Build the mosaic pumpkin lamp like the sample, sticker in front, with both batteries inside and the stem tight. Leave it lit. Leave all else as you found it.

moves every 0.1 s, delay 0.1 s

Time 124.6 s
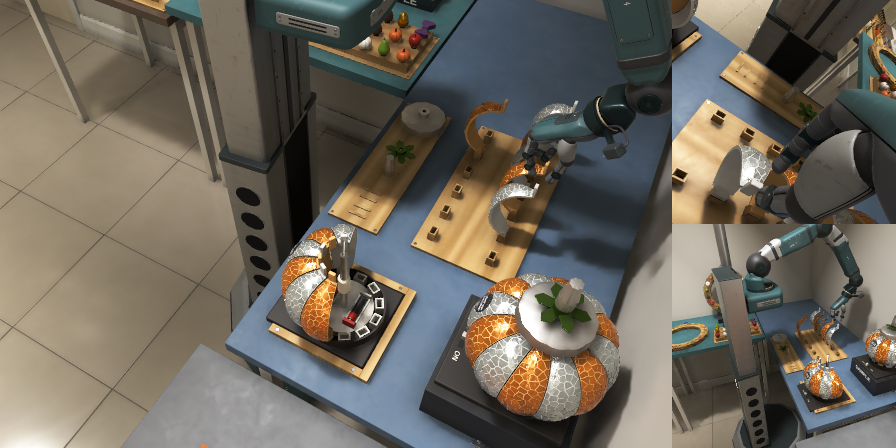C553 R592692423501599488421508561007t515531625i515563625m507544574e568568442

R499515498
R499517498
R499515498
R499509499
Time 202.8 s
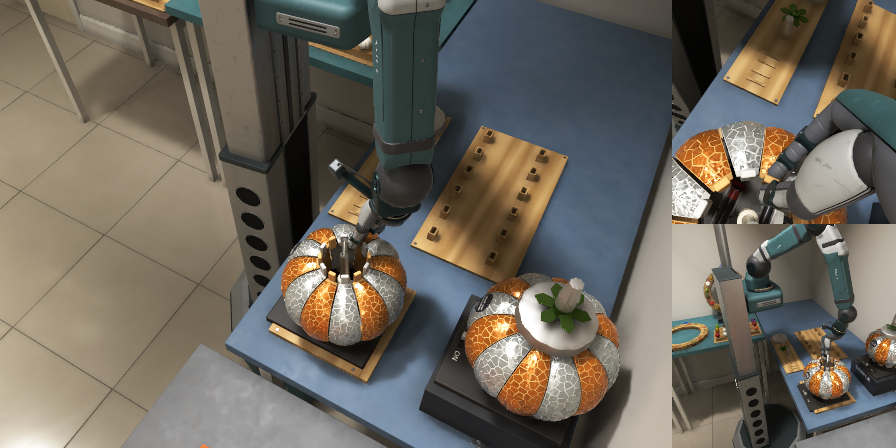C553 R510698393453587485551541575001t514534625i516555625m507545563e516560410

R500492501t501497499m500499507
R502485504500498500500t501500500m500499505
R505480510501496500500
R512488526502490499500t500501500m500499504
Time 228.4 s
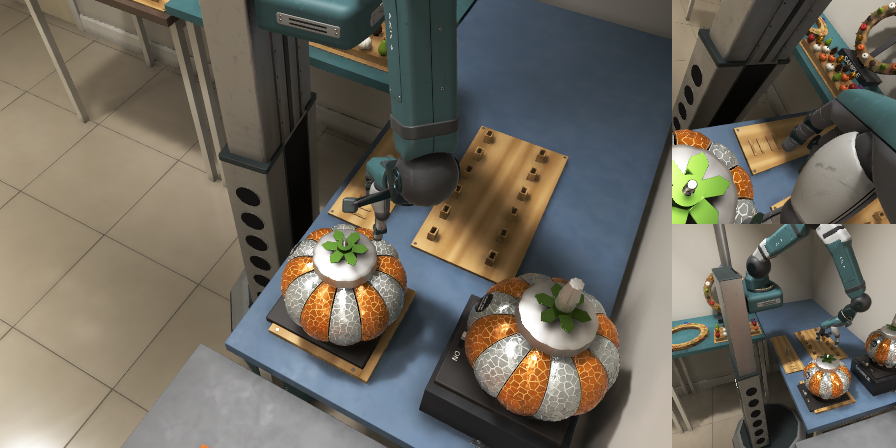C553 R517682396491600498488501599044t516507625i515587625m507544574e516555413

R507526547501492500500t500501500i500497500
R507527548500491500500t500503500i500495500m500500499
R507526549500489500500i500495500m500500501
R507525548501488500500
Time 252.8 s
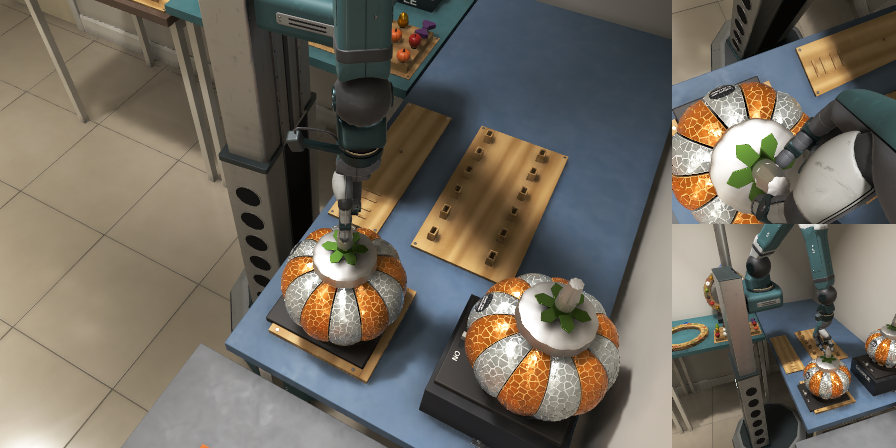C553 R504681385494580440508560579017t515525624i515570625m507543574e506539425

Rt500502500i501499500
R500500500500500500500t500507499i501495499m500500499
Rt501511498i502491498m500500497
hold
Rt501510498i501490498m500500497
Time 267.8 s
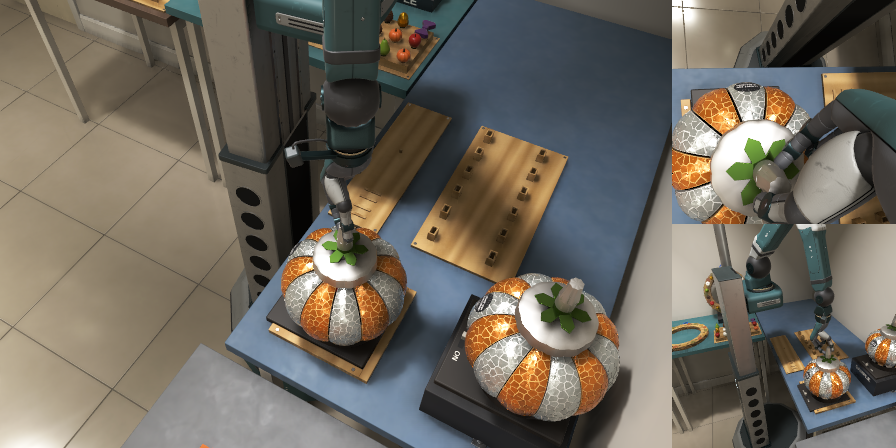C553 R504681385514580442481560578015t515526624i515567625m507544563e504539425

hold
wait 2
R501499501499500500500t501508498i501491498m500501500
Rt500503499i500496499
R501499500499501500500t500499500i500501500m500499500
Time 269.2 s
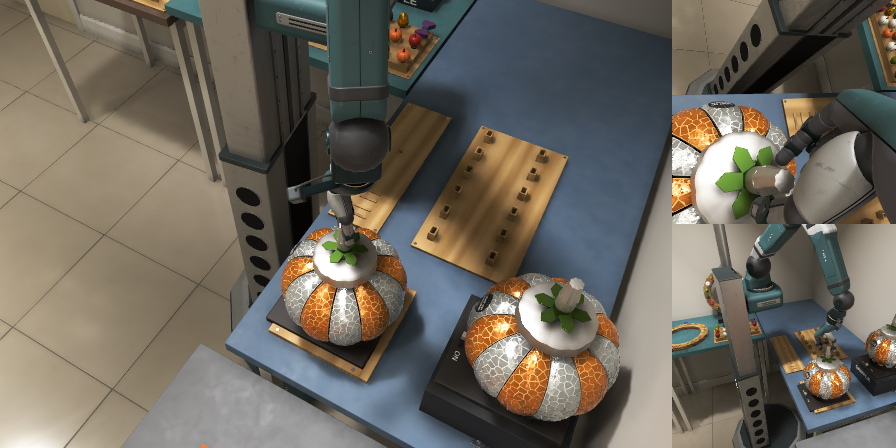C553 R504681385511596475482526595020t515523624i515571625m506543571e505547417

R500501498518500501500t500499500i499500500m500500501
R500501499510500500500t500508498i501491498m500500499
Rt499498501i499501501m500500501
R500500501500500500500t500505499i501494499m500500499
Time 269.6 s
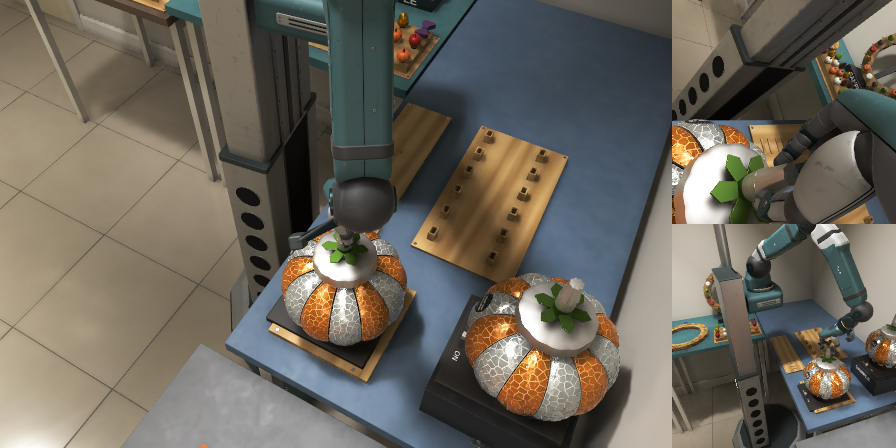C553 R504681384509600502482500598012t516528623i516566625m506543574e505558409

Rt499496501i499505501m500500501
Rt500496501i500504500
hold
Rt500499500i500496500
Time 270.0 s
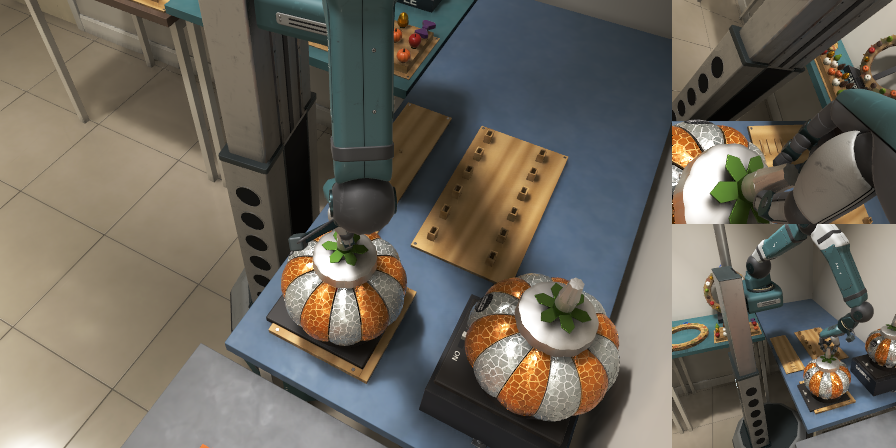C553 R504681384509600502482500598014t515527624i515567625m506543574e505558409

Ri500497500
Rt500501500i500496500
Ri500496500
hold
Ri500498500
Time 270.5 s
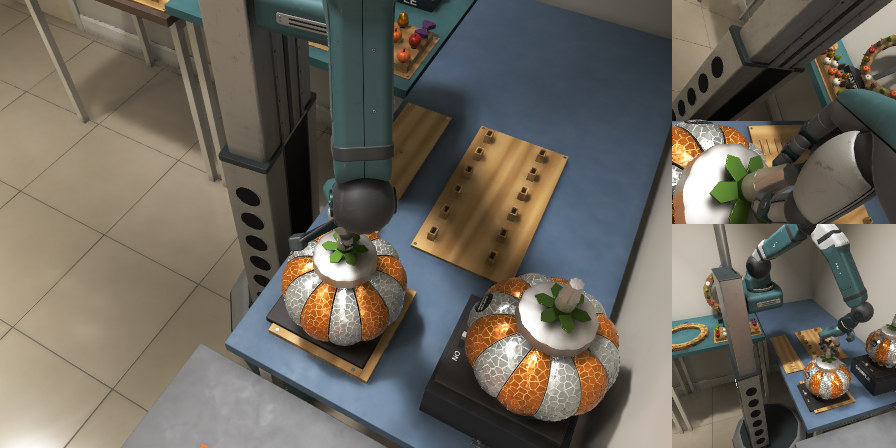C553 R504681384509600502482500598013t515526624i516564625m506543574e505558409

Rt500506499i500496499m500500499
Rt501512497i501490496m500500497
Rt501516496i502486495
Rt501513496m500500497
Rt501514496i502486495m500500497
Rm500500497
Rm500500497
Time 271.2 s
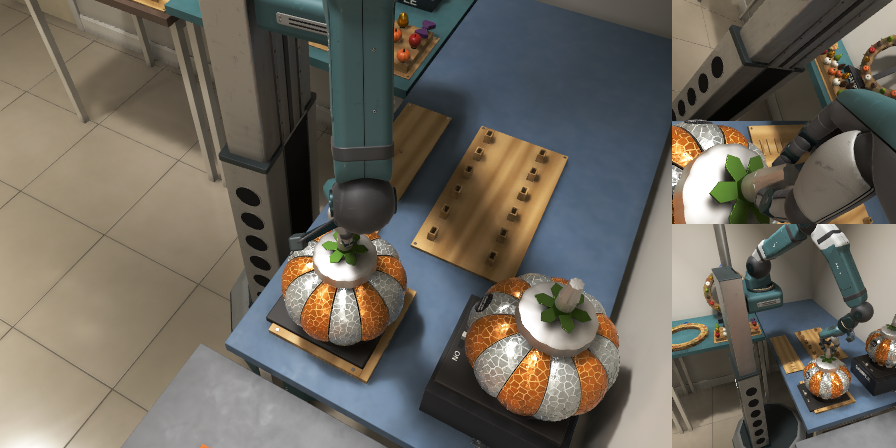C553 R504681384509600502482500598008t515530624i515562625m507544569e505558409

Rm500500497
hold
Rm500500497
hold
Rm500500497
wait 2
Rm500501499
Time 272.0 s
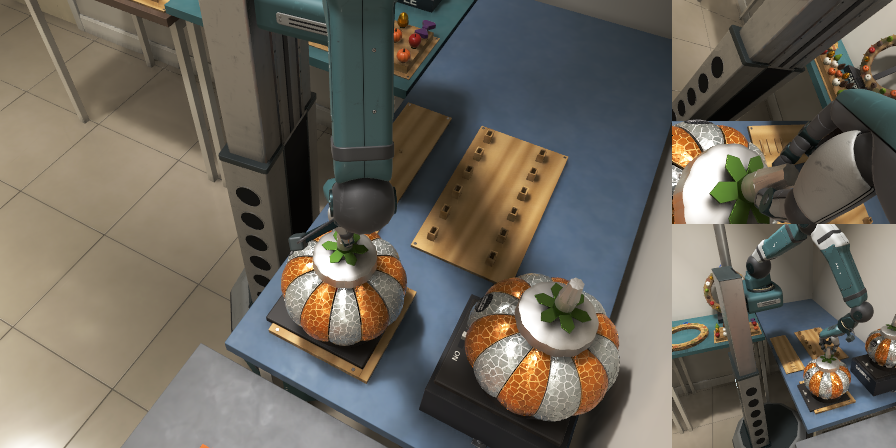C553 R504681384509600502482500598008t515530624i515562625m507544564e505558409

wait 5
Rt501508498i502492498m500500501
Rt500496500i500504500m500500502
Rt498495500i501505500m500500503
Rt494497500i506503500m500500503
Rt488501500i511498500m500500503
Rt486506500i513494500
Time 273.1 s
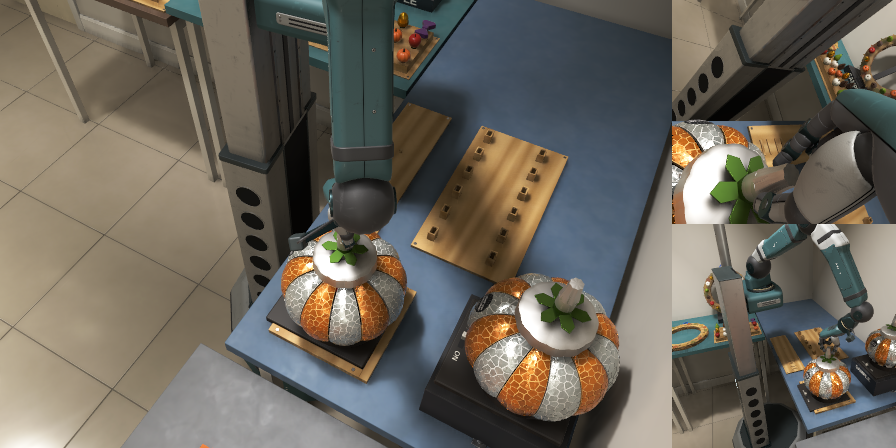C553 R504681384509600502482500598015t513526624i517566625m507545566e505558409

Rt490508500i509493500
Rt499510500i501491499m500500501
Rt509514498i495486496
Rt513516497i492484494m500500501
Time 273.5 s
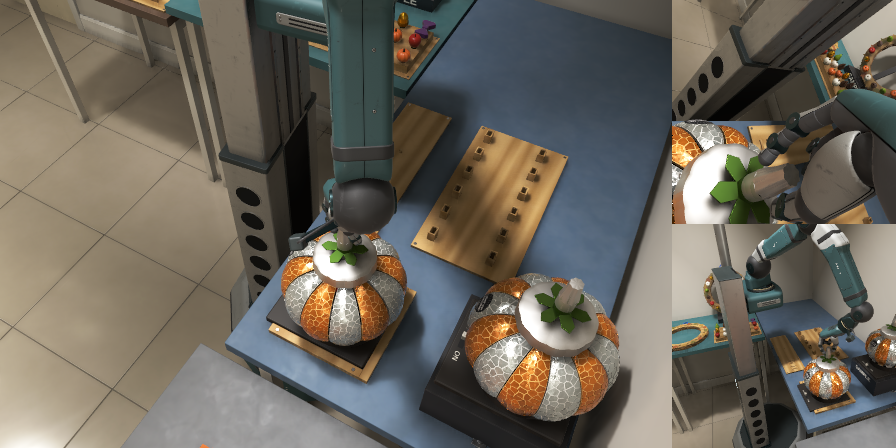C553 R504681384509600502482500598004t501533624i530559625m507545568e505558409

Rt514509499i494488496
Rt513509498m500500501
Ri494489495
Rt513511496i493488494
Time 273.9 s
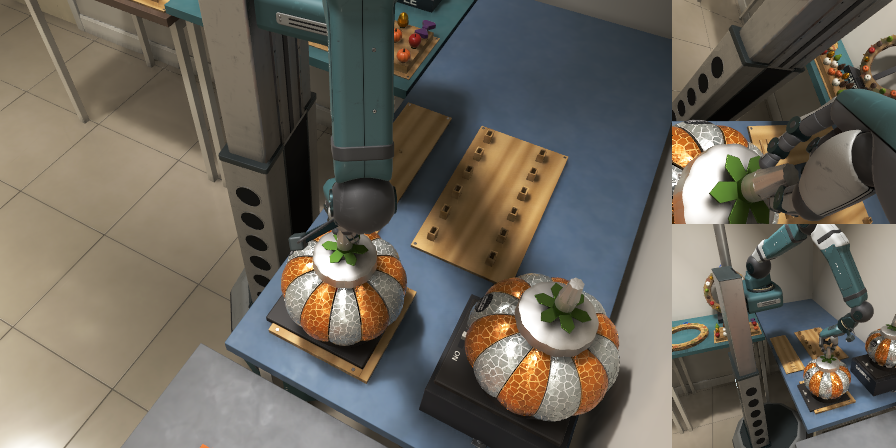C553 R504681384509600502482500598000t504535624i527556625m507545569e505558409

Rt514512496
Rt514513495
Rt514514495i496486494m500500501
Ri496486494
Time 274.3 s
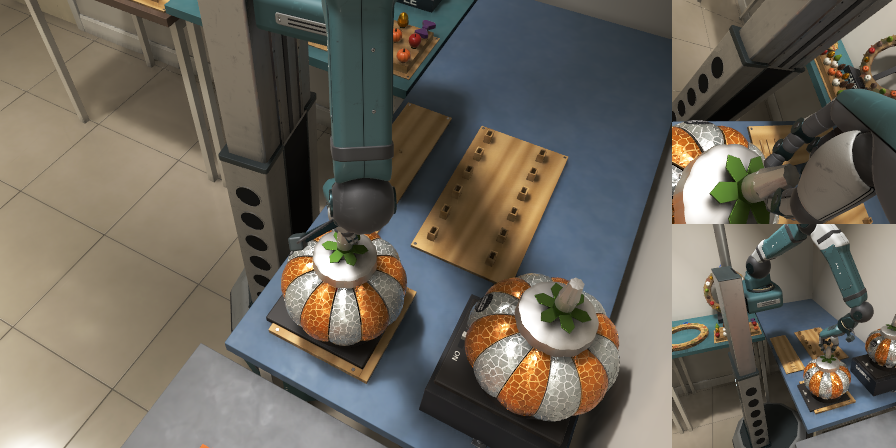C553 R504681384509600502482500598004t506533624i523559625m507545569e505558409

Rt513515495
Rt507497500i495502499
Rt507494500i497505499
Rt505494500i499506500
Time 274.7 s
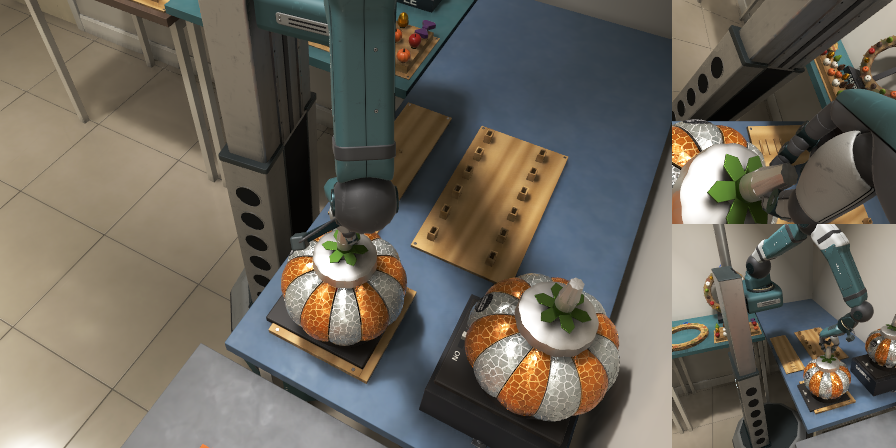C553 R505681385509600502482500598007t510531624i517561625m507545570e505558409

Rt498496500i504503500
Rt491500500i510500500
Rt487505500i513495500
Rt488507500i512494500
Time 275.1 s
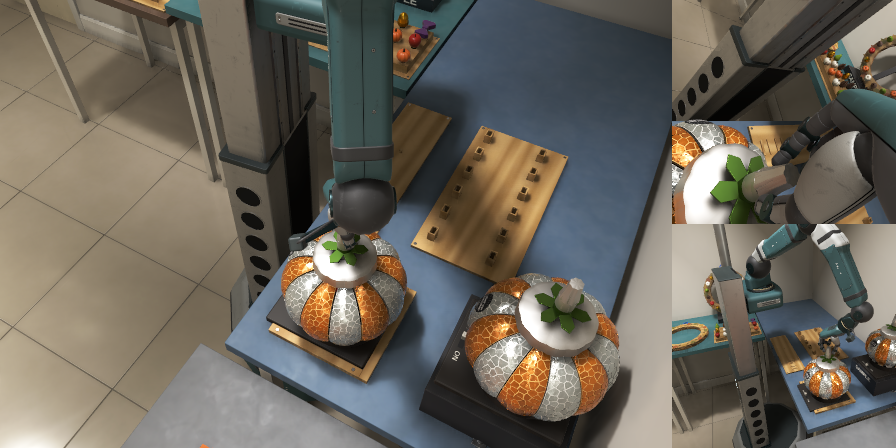C553 R504681384509600502482500598015t511526624i520566625m507545570e505558409

Rt495509500i504492500
Rt505512499i497488497
Rt512516498i492484495
Rt514510499i493488496
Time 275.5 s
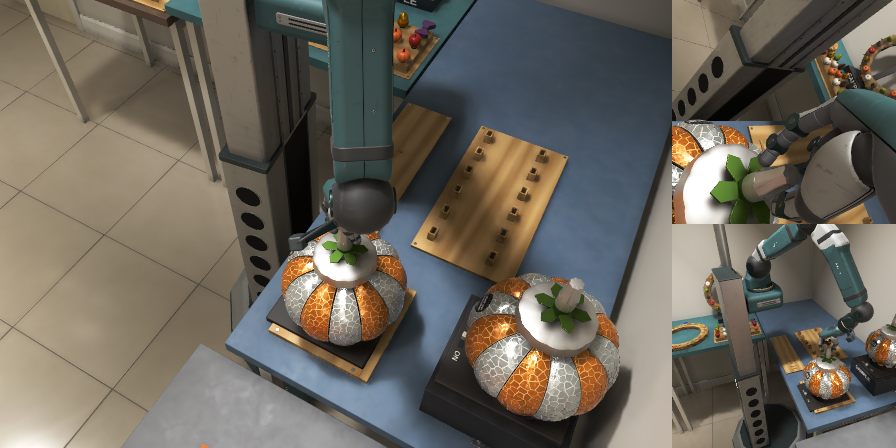C553 R504681384509600502482500598001t502535624i529557624m507545570e505558409

hold
Rt513510498i494489495
Rt513510497
Rt514511496i494488494
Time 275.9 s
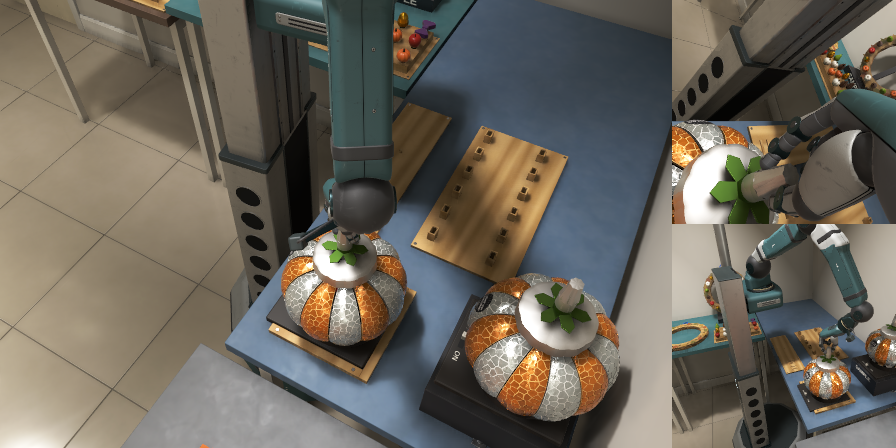C553 R504681384509600502482500598000t504535624i526557625m507545570e505558409

Rt515512496
Rt515512495i494487494
Ri495487494
Rt516514495
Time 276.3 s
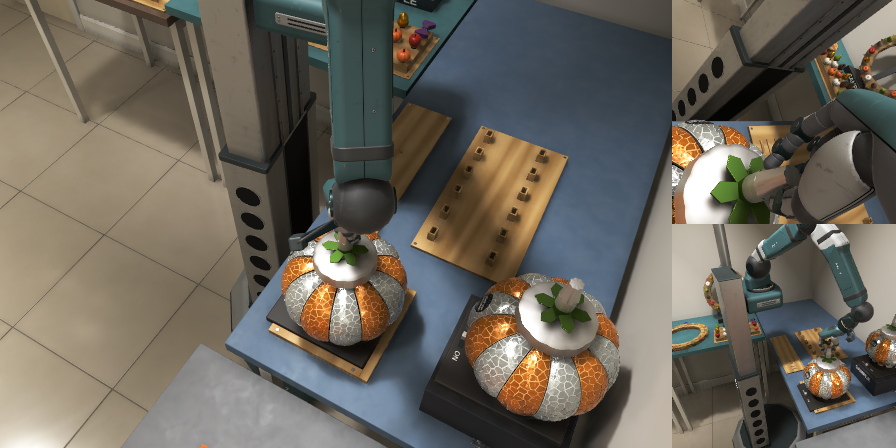C553 R504681384509600502482500598003t504534623i523558625m507545570e505558409

Rt512515496
Rt508507498i498492497
Rt507497500i498502500
Rt506493500i498506500
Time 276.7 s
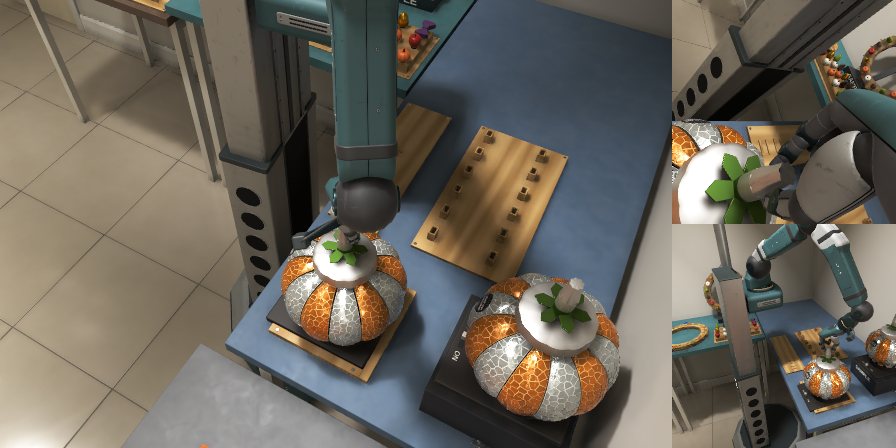C553 R505681385509600502481500598005t509532623i517560624m507545570e505558409

Rt506493501
hold
hold
hold
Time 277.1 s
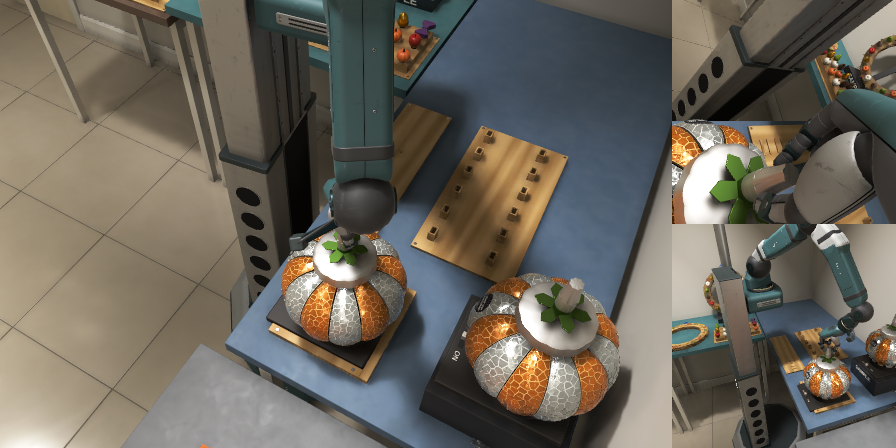C553 R504681384509600502482500598015t515525624i515566624m507545570e505558409

hold
Rt500501501i500501501m500499503
Rm499499504
Rt501499501i500504501
R501492500
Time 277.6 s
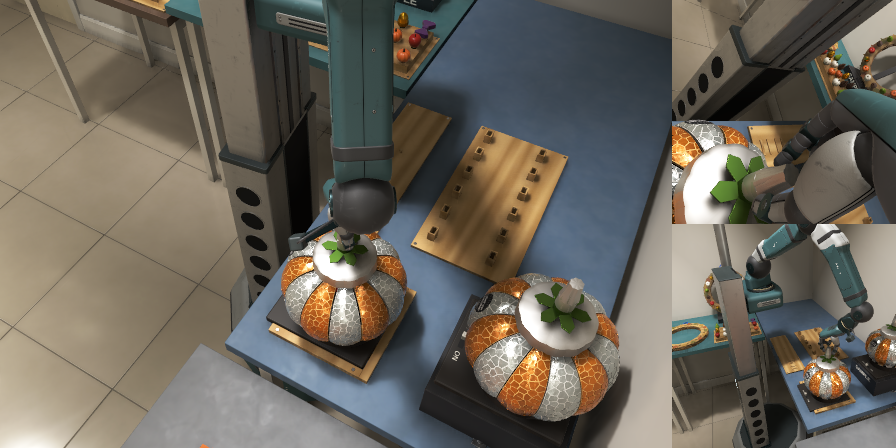C553 R504681384509600502482500598016t515525625i515567625m506543573e505558409

R500481500t500501500i499500500m500500501
R499474499499499499500i500498500
R497470496497498497500t500505500i500497500
R493464493493496495500t500507500i501489500
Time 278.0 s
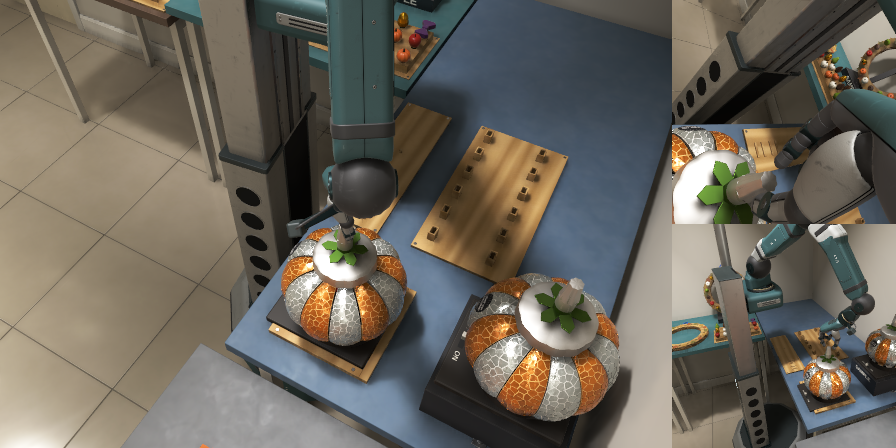C553 R504672384511599500481502598016t515526625i515568626m506543574e505553413

R489459491489492492500i500494500
R483474497484487489500t500506500i500494500
R476501506479482487500t500506500i500494500
R474524512476478489500t500506500
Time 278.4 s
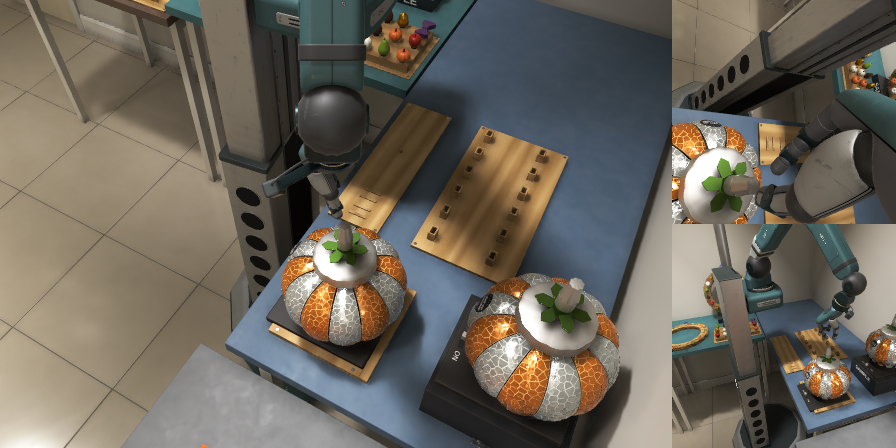C553 R498660381526595483468525591005t515533625i516561626m506543574e500540425

R474540517475477493500t500506500i501493500
R475547519475477497500t500506499i501493499
R476548520476476501500t500505499
R475548520476476506500t500506498i501494498m500500499
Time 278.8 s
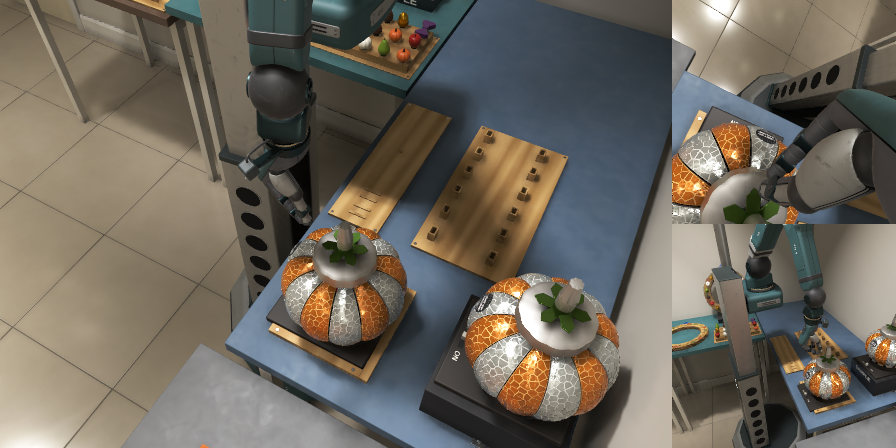C553 R487677388544582462444558560000t515540625i516553626m506543574e491536430

R475547520477476510500t500508497i501492497m500500497
R474547520479477514500t500504499i501496499
R473548520481478518500m500500497
R473548520482478522500m500500497
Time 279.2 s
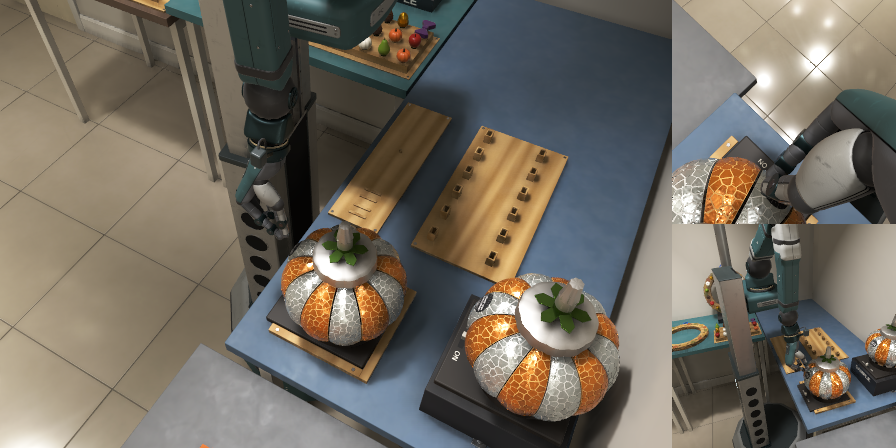C553 R476697395546575453420558514000t515541624i517552626m506543572e478550419

R475547521484479525500t500504499m500500497
R487544521486479527500i500495499
R503540520488479527500i500496499
R521535519489478525500
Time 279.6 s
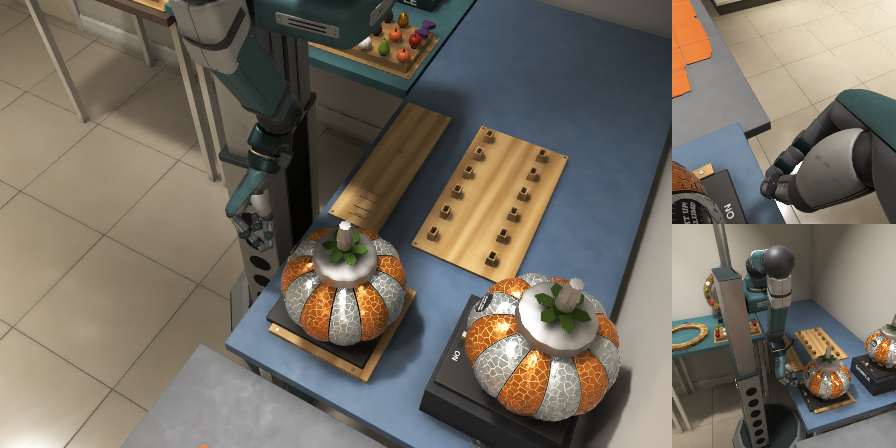C553 R469716404533580450406523475000t515541625i517552626m506543569e461585408

R534530517489478522500i501496499
R533526511491482516500
R524522503494487509500
R515518496497492504500
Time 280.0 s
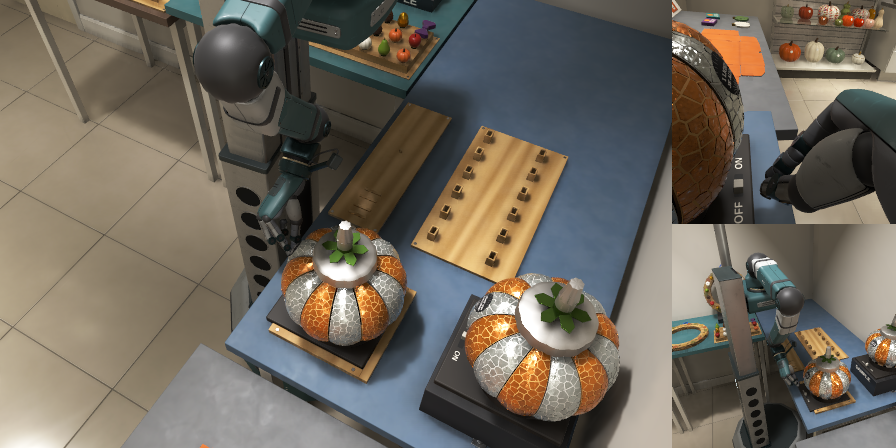C553 R481729409525581447416492447000t515540625i517551626m506543568e468618404

R509516492498495502500
R505511493499497500500t500504498i500497499
hold
Ri501497499
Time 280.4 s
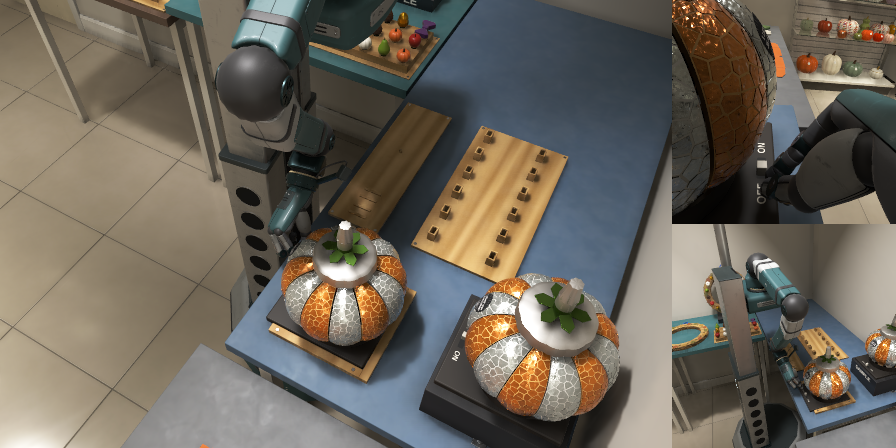C553 R484735406527581447420488441000t515540624i517551626m506543568e474626404

R500500500
hold
R501504497500499500500t500504499i500499500
R501509493m500500501
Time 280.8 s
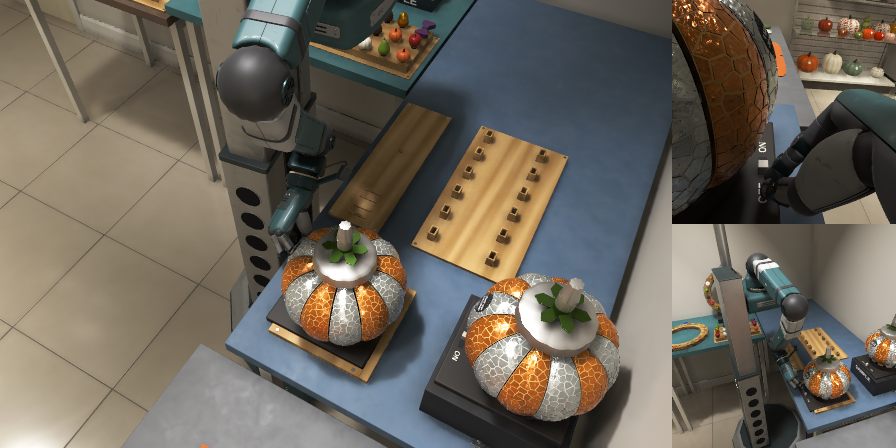C553 R484735406527581447420488441000t515539624i518550625m506543568e474626404

R500508491500499500500
R498504492
R497501492
R496500493t500504499m500500499
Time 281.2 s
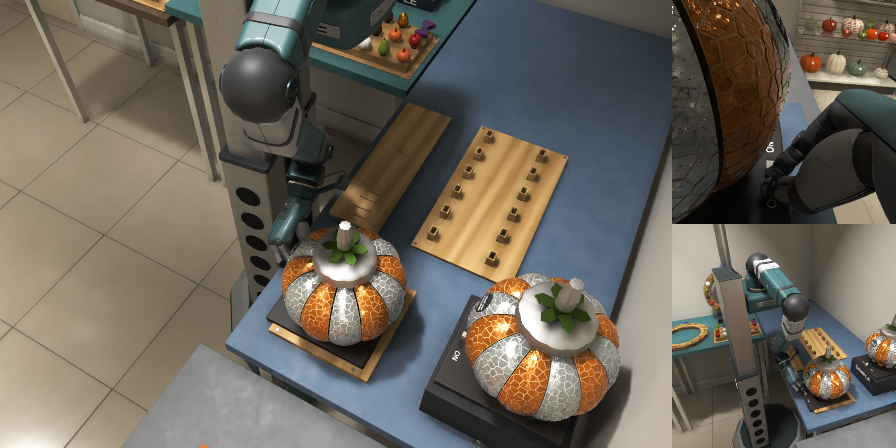C553 R484738403527581447421488440000t515540624i517551626m506543569e475627404

R496500492
R496500492500501500500
R497500495t500504498
hold
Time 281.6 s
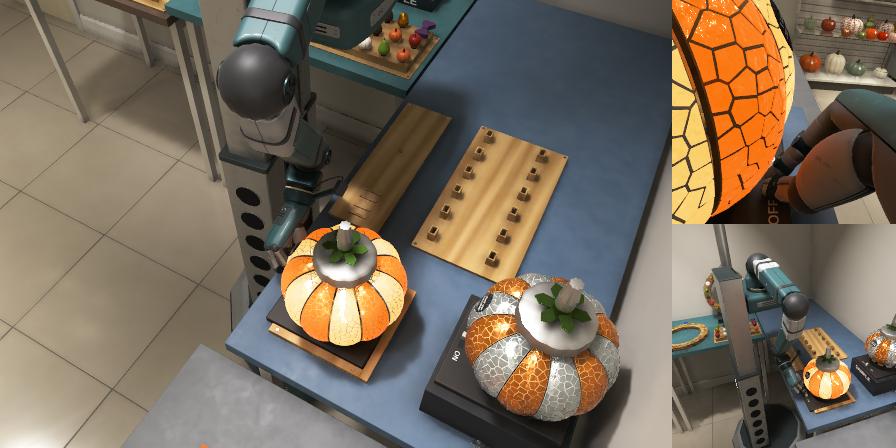C553 R482738400527581447420488441000t515540624i517550625m506543568e475625403

Rt501508497i501496498
Rt502513496i502490496m500501499
R499500499t502515495i502489495m500500497
R500498504i501489495
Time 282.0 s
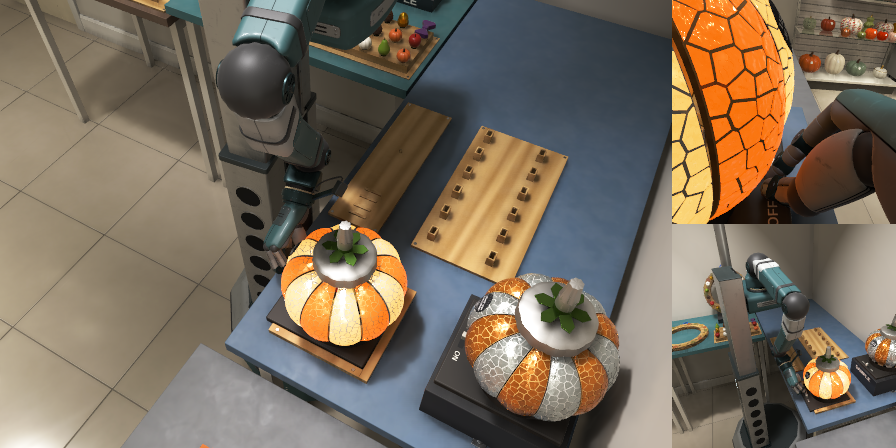C553 R482738400527581447420488441000t515540624i519549625m506544568e474624403

R502495510i500489495m500500497
R501491513500501500500t502511497i500490496m500501500
R498487513500502500500t501503499i500498499m500500504
R492488508502504500500t501486500i498515501m500500506
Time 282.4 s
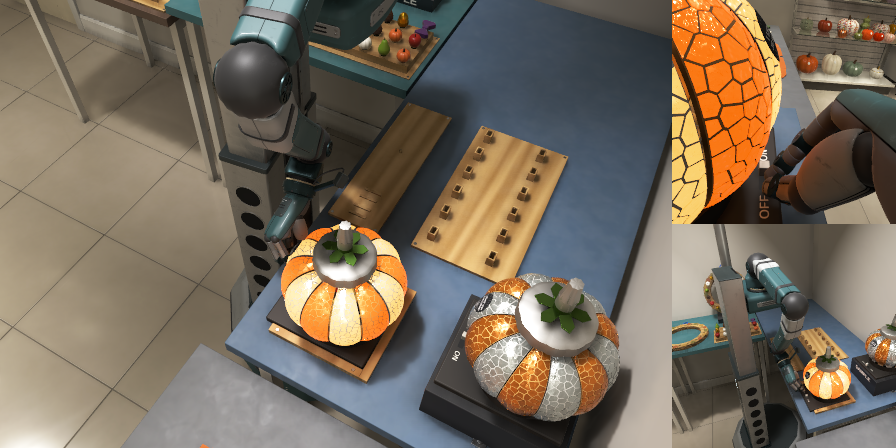C553 R482735404526581447419488442000t514542624i518551625m506544565e474624404

R484491501503505499500t500488500i498514501m500500506
R479493496504506499500t500485500i498516500m500500506
R477494494505506499500t500489500i499512500m500499503
R477495493505505499500t501489500i499511499m500500502
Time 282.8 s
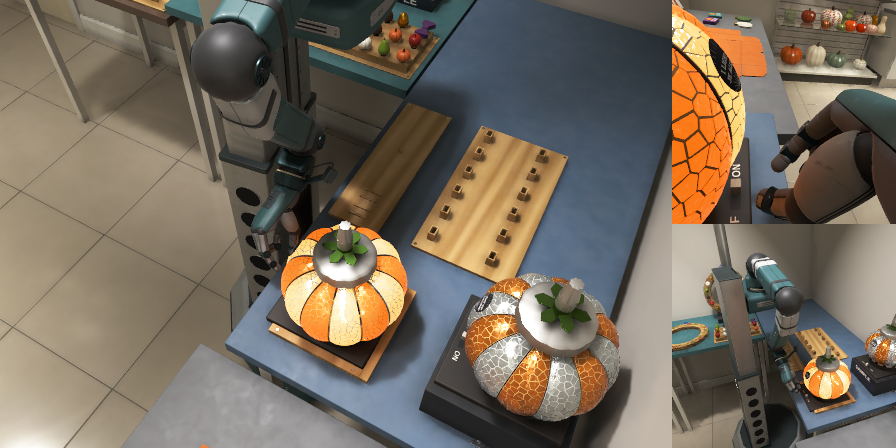C553 R475731404523583449415492448012t514528624i516566626m506544573e467618405

R476496493505505499500t501491501i499510501
R476496493505505499500t500489500i499510500
R476495493505504499500t500493500
R476495493505504499500t500489500i500510499
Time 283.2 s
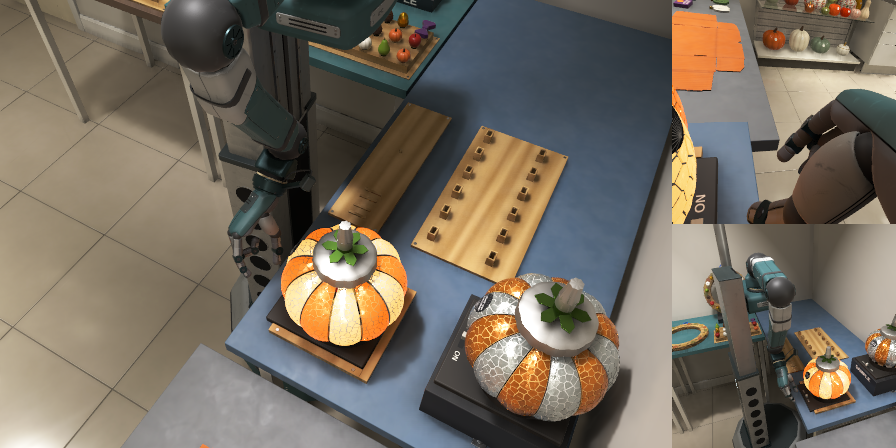C553 R465729401521586454411497454030t515516624i515579626m506544574e460608407

R476496493505504499500t500489501i500508500
R478496494504504499500t500488500i500511500
R482496495504503499500t500484500i500515500
R488498497t500482498i500515499
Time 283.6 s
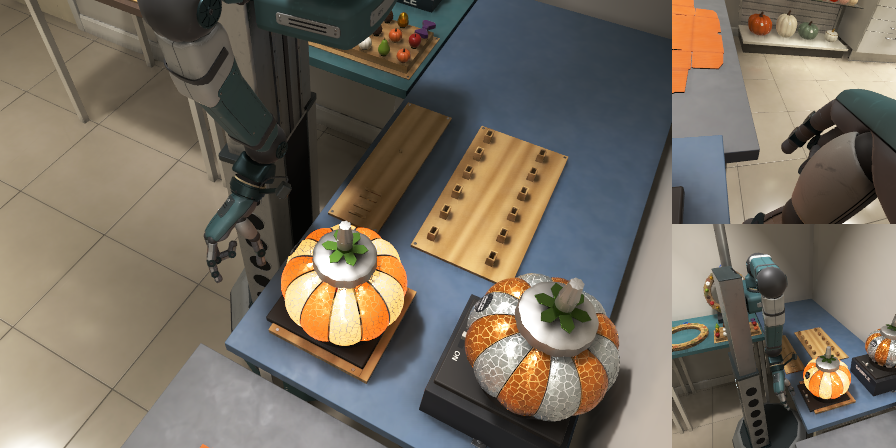C553 R455727398520589458409502459048t515504625i515590626m506544574e454599411

Ri501512497
Ri501506498
hold
hold
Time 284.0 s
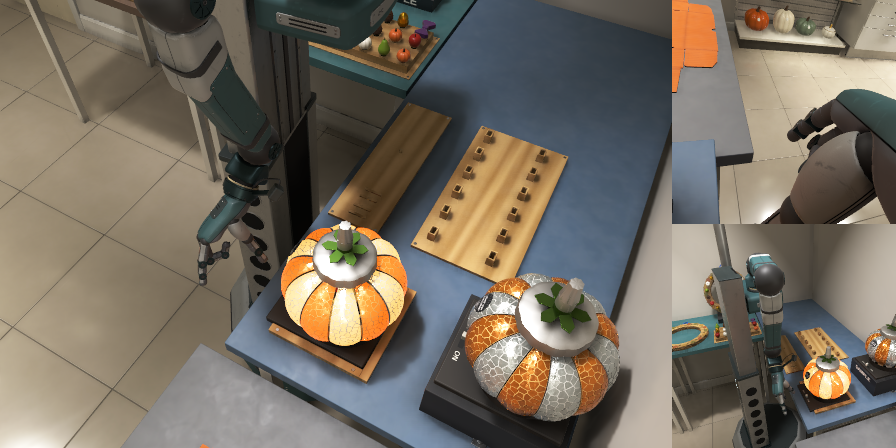C553 R453727398520589460408503460071t515488623i516605624m506544574e452597412

hold
hold
hold
hold
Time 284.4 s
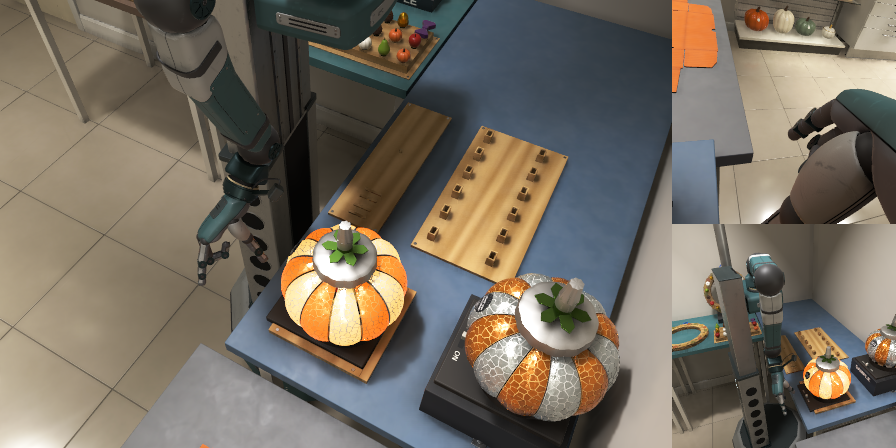C553 R453727398520589460408502460072t515488623i516606623m506544574e452597412

hold
hold
hold
hold
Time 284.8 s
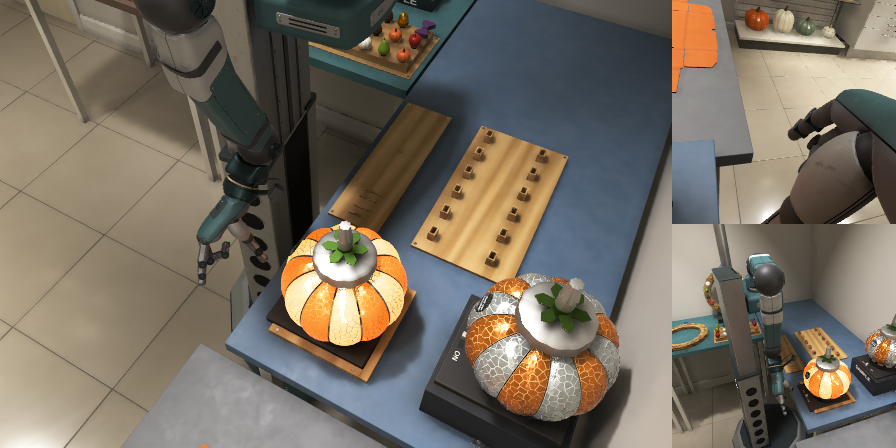C553 R453727398520589460408502460072t515488623i516606623m506544574e452597412

done
